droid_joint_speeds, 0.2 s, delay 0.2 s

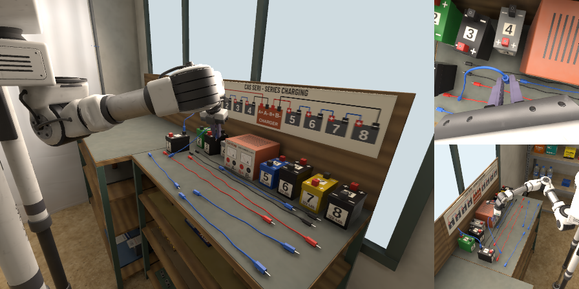R joints 54 106 -89 109 95 -69 32, 776 47 152, 31 15 -94, 43 -90 0, 13. Torso joints 658. Base. Camera 236 -636 410, 59 74 -33, 79 -61 4

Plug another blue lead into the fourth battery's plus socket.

[-0.13, 0.01, -0.11, 0.03, -0.71, 0.20, 0.92, 1.00, 0.001, 0.000, 0.000, 0.00]
